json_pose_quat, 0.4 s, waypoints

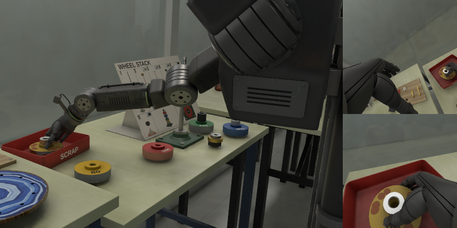R 722 -219 778, 32 56 -76, 67 -70 -24, 68, tips 14 1 105, 17 80 105, 3 83 105, -11 81 103, -24 78 90. L 566 -52 1225, 0 0 -100, -100 0 0, 81, tips 13 10 103, 18 -89 104, 3 -90 105, -11 -90 102, -24 -88 86. Base. Camera 18 728 1207, 29 -92 -27, -95 -31 5
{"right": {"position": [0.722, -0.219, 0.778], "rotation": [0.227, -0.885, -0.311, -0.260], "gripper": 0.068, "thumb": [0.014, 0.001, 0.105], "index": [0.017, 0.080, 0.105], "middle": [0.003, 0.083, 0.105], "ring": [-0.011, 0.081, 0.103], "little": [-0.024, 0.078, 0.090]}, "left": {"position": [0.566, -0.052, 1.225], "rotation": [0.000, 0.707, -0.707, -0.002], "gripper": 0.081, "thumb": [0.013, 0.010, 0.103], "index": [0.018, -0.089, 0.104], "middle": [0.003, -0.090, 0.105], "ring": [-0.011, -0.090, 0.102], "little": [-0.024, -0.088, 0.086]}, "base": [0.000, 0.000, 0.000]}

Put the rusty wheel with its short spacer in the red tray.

{"right": {"position": [0.722, -0.219, 0.779], "gripper": 0.055, "thumb": [0.013, 0.000, 0.105], "ring": [-0.011, 0.082, 0.103]}}
